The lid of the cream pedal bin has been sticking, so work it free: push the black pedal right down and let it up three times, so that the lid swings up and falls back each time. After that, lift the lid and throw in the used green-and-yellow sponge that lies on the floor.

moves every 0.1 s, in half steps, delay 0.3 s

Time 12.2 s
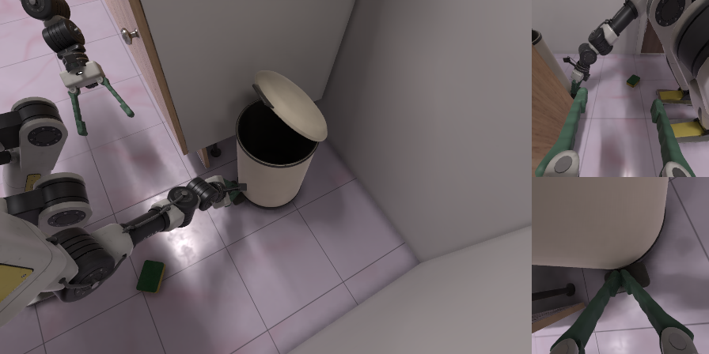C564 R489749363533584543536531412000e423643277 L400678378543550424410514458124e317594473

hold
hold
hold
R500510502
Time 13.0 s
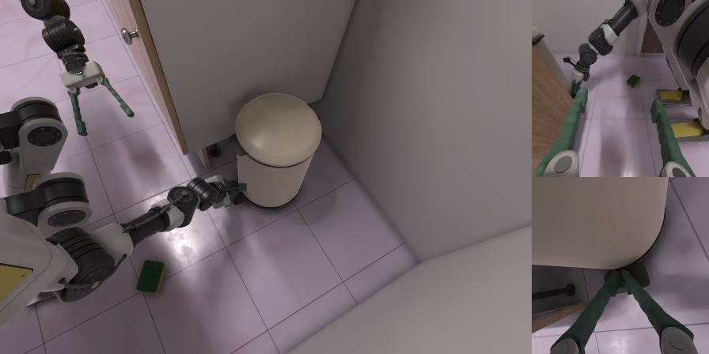C564 R489749363533584543536531412000e423643277 L400678378543550425410514458124e317594473

R496538498
R496532498
R496528496
hold
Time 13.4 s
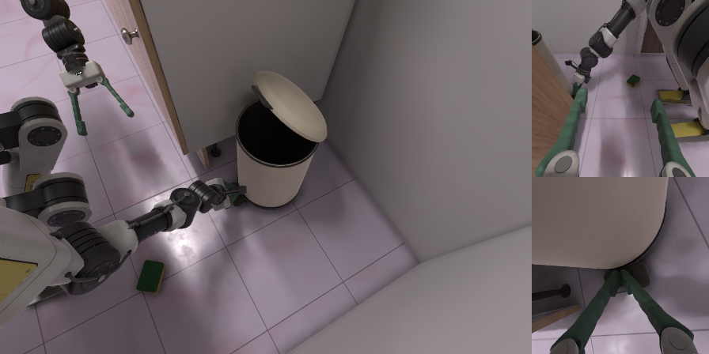C564 R490754363534584543536531412000e425643280 L400678378543550425410514458124e317594473

hold
R496506496
R496498498
R498486498
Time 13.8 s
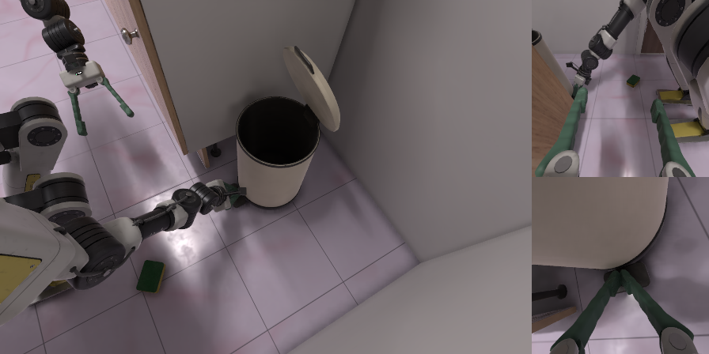C564 R490756363534583544536531412000e427642282 L400678378543550425410514458124e317594473

R500476500
R502474502
R502474502
R502480502e485502493
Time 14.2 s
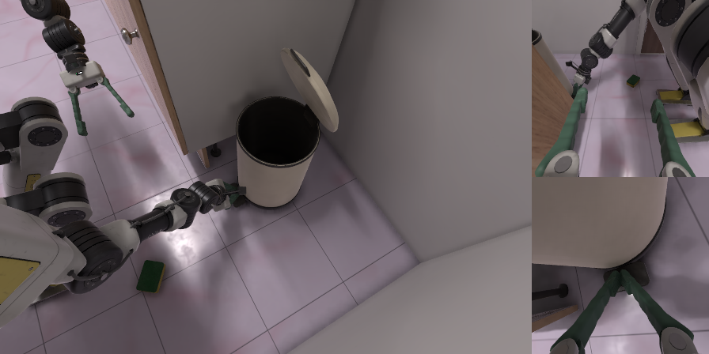C564 R489754363533584543536531412000e426643280 L400678378543550424410514458124e317594473

R502488500
hold
R500500500
hold
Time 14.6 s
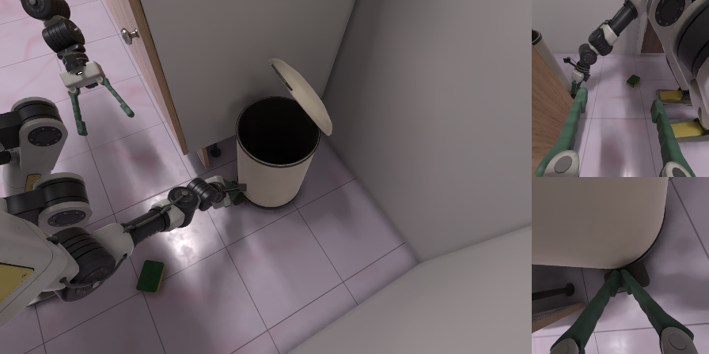C564 R489749363533584543536531412000e423643277 L400678378543550424410514458124e317594473

hold
hold
hold
hold
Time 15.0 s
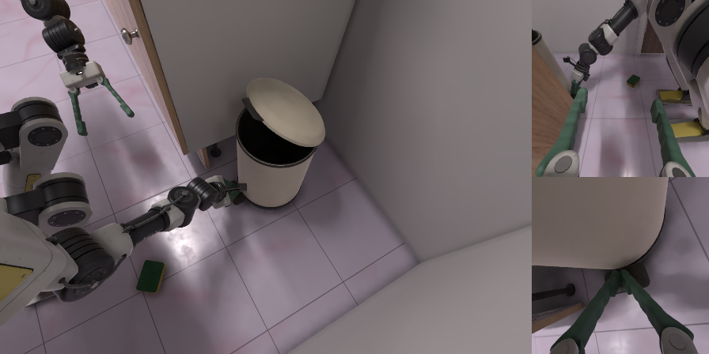C564 R490749363533584543536531412000e422643277 L400678378543550424410514458124e317594473

hold
hold
R498510500
R498520500
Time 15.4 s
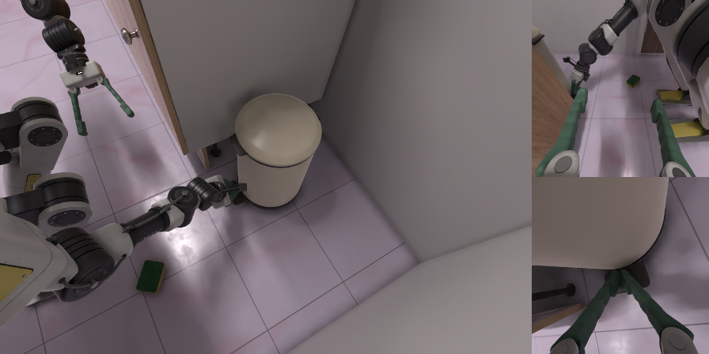C564 R490749363533584543536531412000e422643277 L400678378543550424410514458124e317594473

R498532498
R498540498
R498540498
R496538498
R496532496
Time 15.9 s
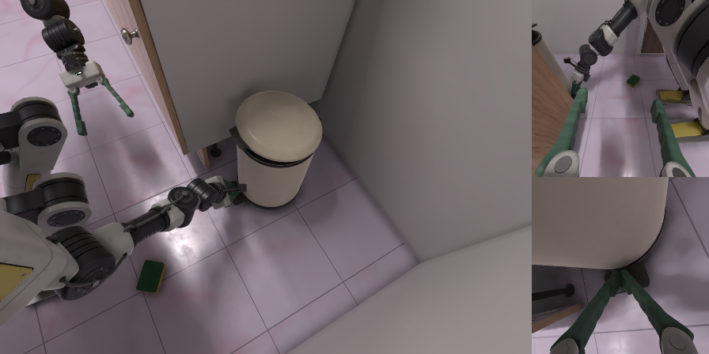C564 R490750363534584543536531412000e423643278 L400678378543550425410514458124e317594473

R496528496
hold
hold
hold
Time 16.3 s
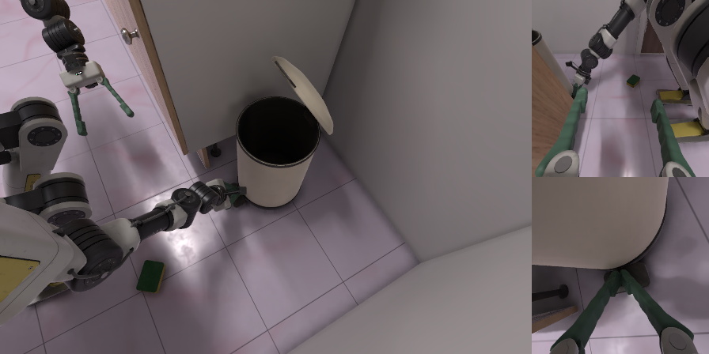C564 R490756363534583544536531412000e427642282 L400678378543550425410514458124e317594473

R494500495
R494484495
R500470498
R502460500
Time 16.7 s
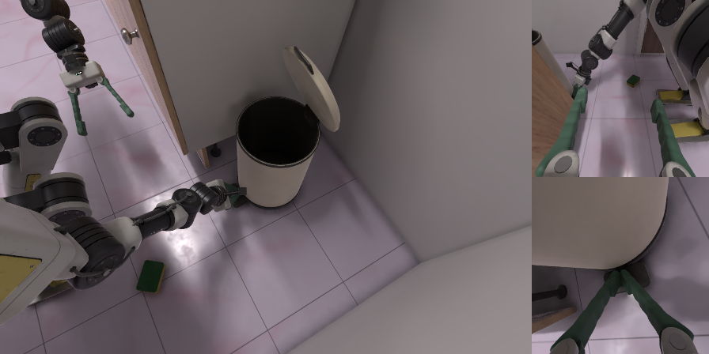C564 R490756363534583544536531412000e427642282 L400678378543550424410514458124e317594473

R498452500504502496500
R494444497509504491500e451506460
R489434493517506485500e436506450
R485424493524508480500
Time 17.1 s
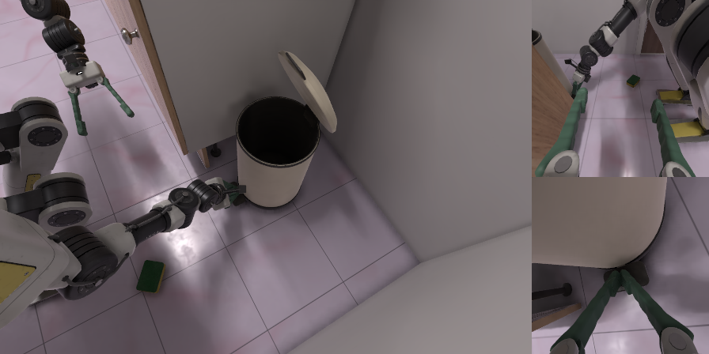C564 R489750362533584543536531412000e423643277 L400678378543550424410514458124e317594473

R483418490524510476500
R485412493526510474500
R492404495526510476500
R498398500524510476500e445490467
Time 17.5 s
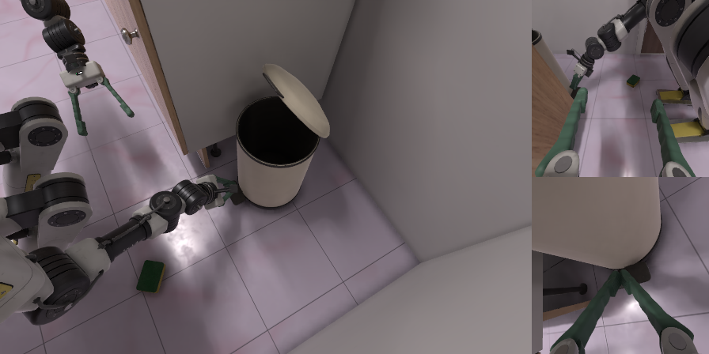C564 R487736361543575550535537414000e411644266 L400678378543550424410514458124e317594473

R508394505522508478500e454490480
R515394509520506482500
R523398512517506485500
R525406514515506487500
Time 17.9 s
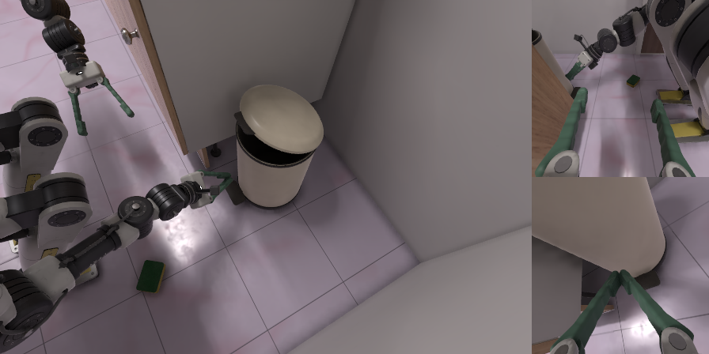C564 R485715360558557558536546419000e398643257 L400678378543550424410514458124e317594473

R521428512511504489500
R513452507507502493500
R508474503504502496500
R504488502
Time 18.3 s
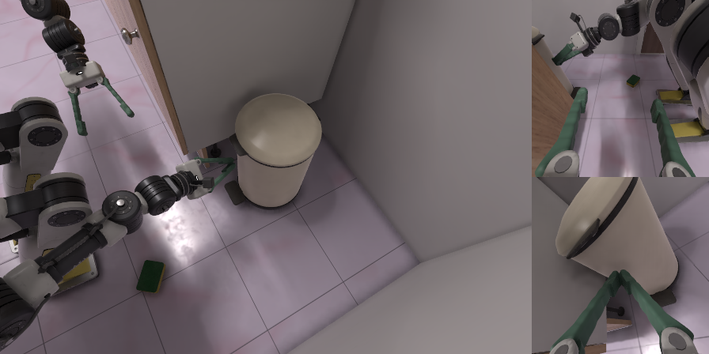C564 R489691363567541562539552424000e394642254 L400678378543550424410514458124e317594473

hold
R500498500500500498500
hold
hold
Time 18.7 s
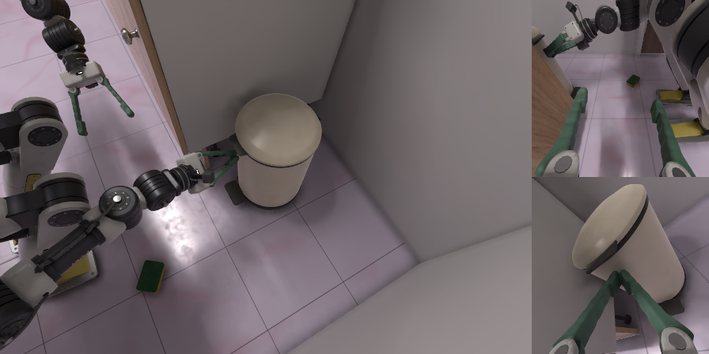C564 R491686363568538562539553425000e394642254 L400678378543550424410514458124e317594473

R502482500
R506460501e492498501
R508438503
R508422503502502502500
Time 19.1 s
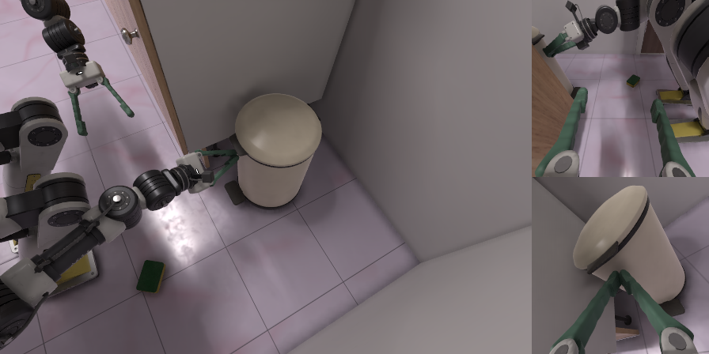C564 R491686363569538562539553425000e394642254 L400678378543550424410514458124e317594473

R513406507504504502500
R521396512
R529394517502504500500
R536398519502504502500e513508557
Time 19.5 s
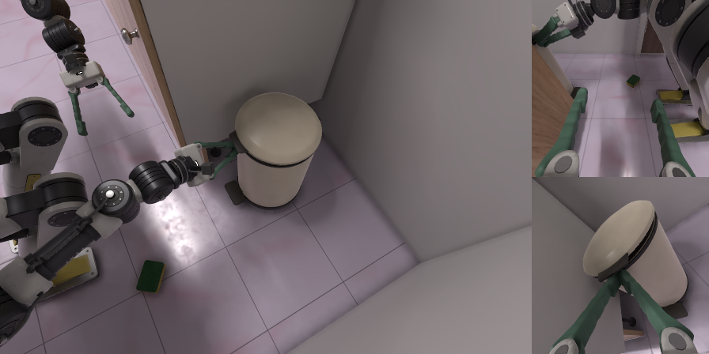C564 R492674364569538562539553425000e392641254 L400679378543550424410514458124e317594473

R544400526504504502500
R552406529504504502500
R559414533502504502500e570508567
R565420536502504502500e610506548
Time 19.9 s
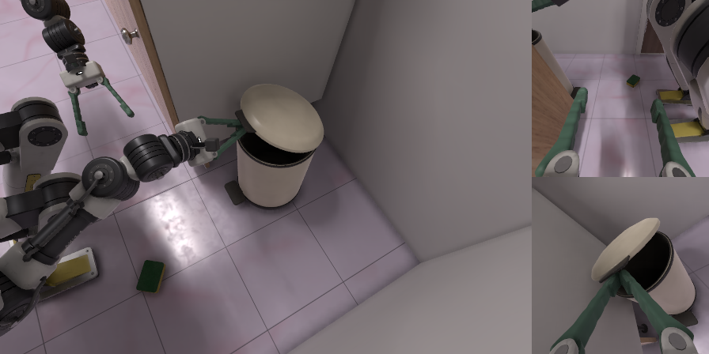C564 R497652367570538561536555425000e394642262 L400678378543550424410514458124e317594473

R571430540502504502500e627500539
R576440545502504502500e633490538
R582450548502504502500e630480534
R586458548504504502500e611474534
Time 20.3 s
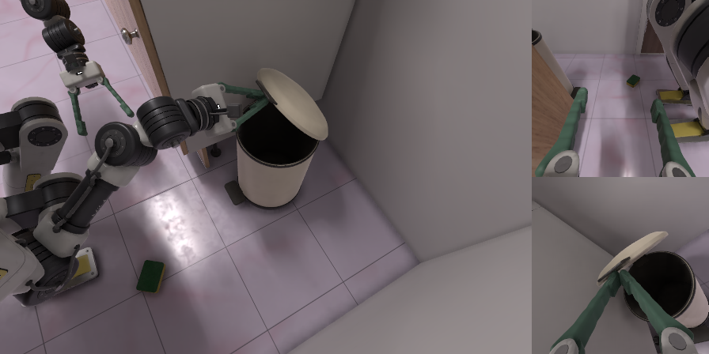C564 R510632374571538560533557425000e410644276 L400678378543550424410514458124e317594473

R588466548e580472547
R584474548502502502500e555470555
R565484538e536474547
R546492526502502500500
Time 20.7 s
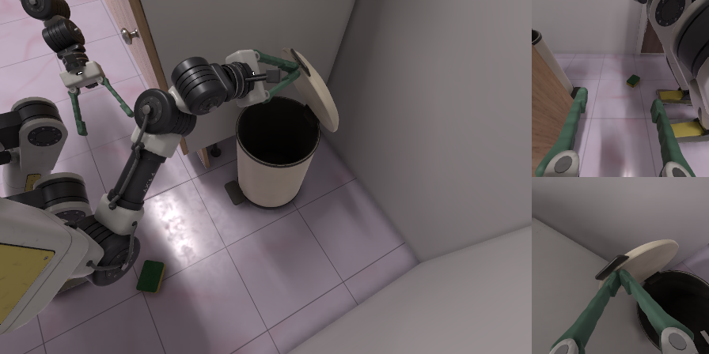C564 R528621384572538558530559425000e437640284 L400679378543550425410514458124e317594473

R523498514
hold
R500500500
R500500500
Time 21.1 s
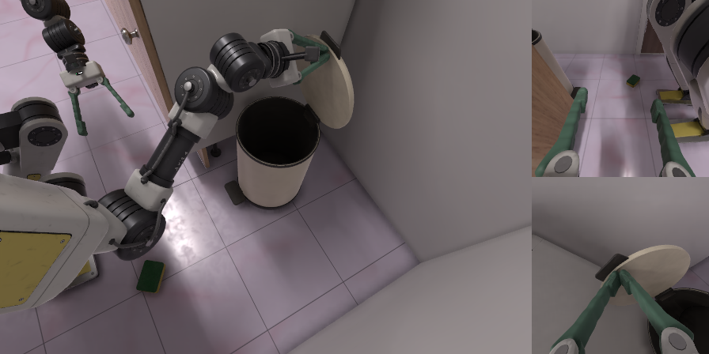C564 R543617392573538557527560425000e447634295 L400679378543550424410514458124e317594473

R498502498500500500510
R491508483502502502507
R483518462506506505510
R475530440509510507500
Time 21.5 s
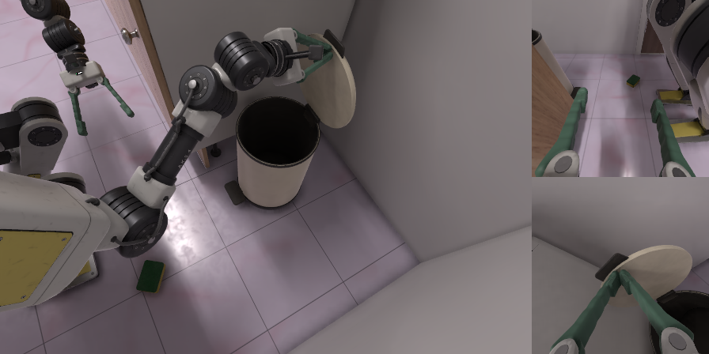C564 R543617393573538557528560425000e447634295 L400678378543550424410514458124e317594473

R467538423511514507513e442530449
R462542412511516509500e433530446
R462544410511516509512e431526442
R462544408511518509500e429520439
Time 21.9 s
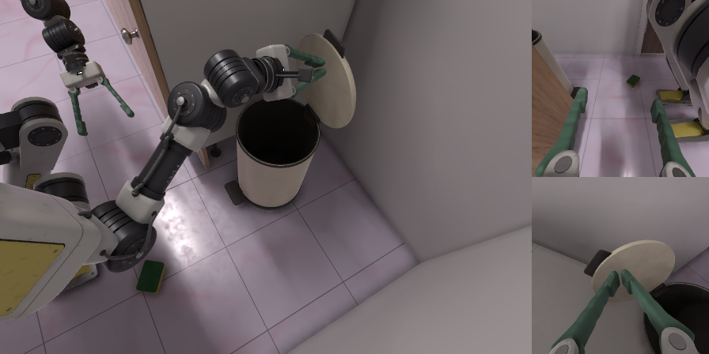C564 R539621382574538555521565427007e442637289 L400678378543550424410514458124e317594473

R460544408511518509508e425514439
R460544408511516509500e425510437
R462546408511516511507
R462544408511518511500
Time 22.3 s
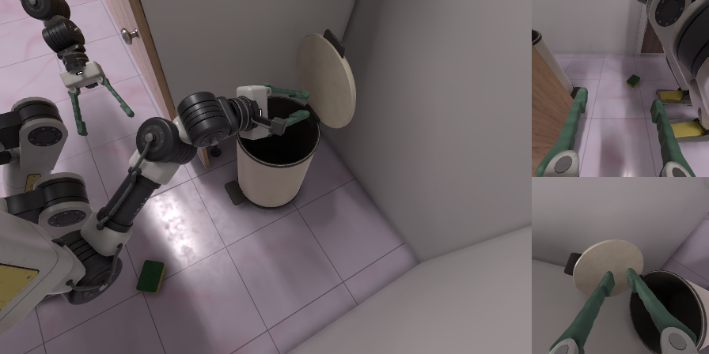C564 R530631363578538549508573432027e426643276 L400678378543550424410514458124e317594473

R460544410513518509508
R460546412513518509500
R458550414511516511507
R451554417511516515500
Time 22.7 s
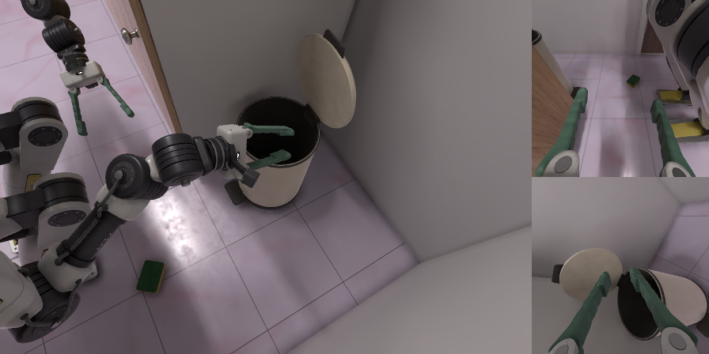C564 R521640343581541543493579439041e410644261 L400678378543550424410514458124e317594473

R449556421511518517506
R444560429510518519500
R439564436510518521505
R435568442510518525500
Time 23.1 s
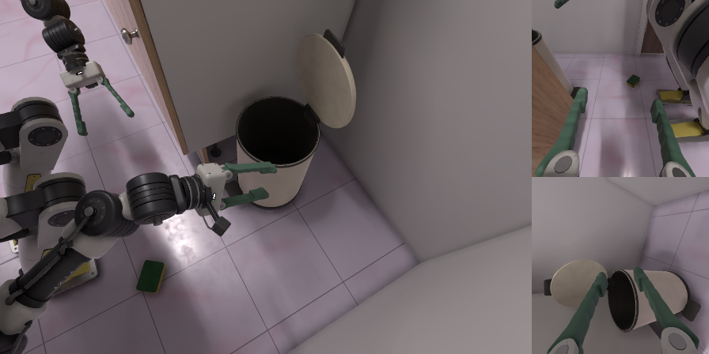C564 R511652324581545537478582448056e395640245 L400678378543550424410514458124e317594473

R432570450510516527504
R430572458507516529500
R427576463507516531504
R424576469509516531500
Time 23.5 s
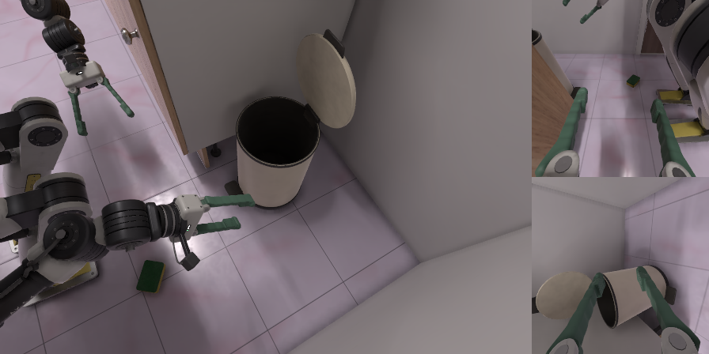C564 R497666310577556530458581459066e381634236 L400678378543550424410514458124e317594473

R422576471509516533504
R422576473509514533500
R422576471507514533503
R424574471509514533500
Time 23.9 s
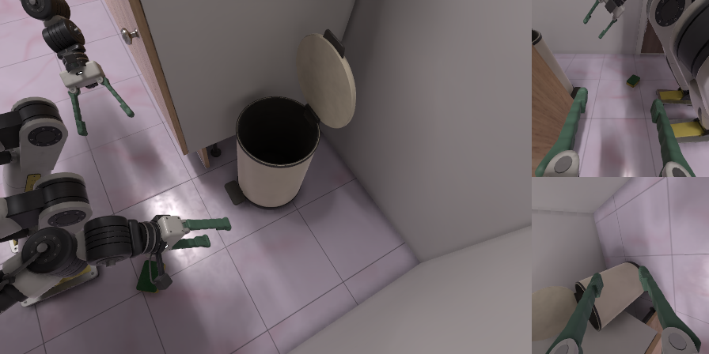C564 R479684302565572526434569472076e370626229 L400678378543550424410514458124e317594473

R424574471509514533504
R422576471509514533500e497480472
R422574471509514533504e498482474
R422574471509514533500
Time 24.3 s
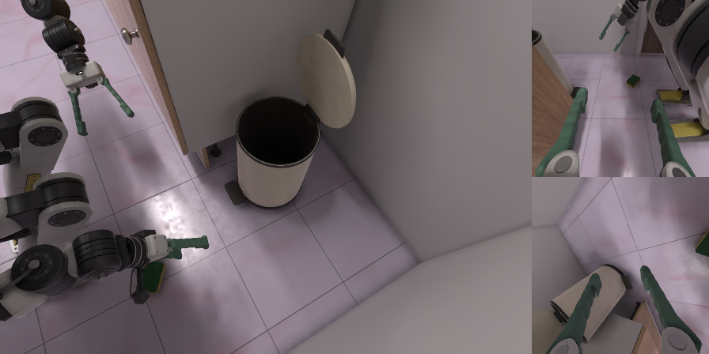C564 R462701296548584525416553485083e368621222 L400678378543550424410514458124e317594473

R422574473509514533504
R422574473509514533500
R422572471509514533503
R424570473509514533500
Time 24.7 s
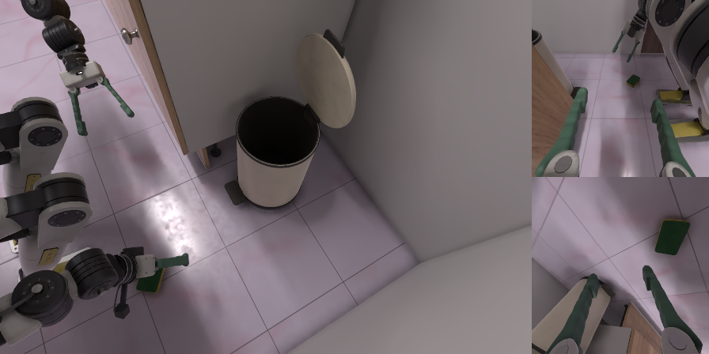C564 R444717290530592526405532498091e367617217 L400678378543550424410514458124e317594473

R428566475507514531500
R445552481506510525500
R465534487505506516500
R482516494
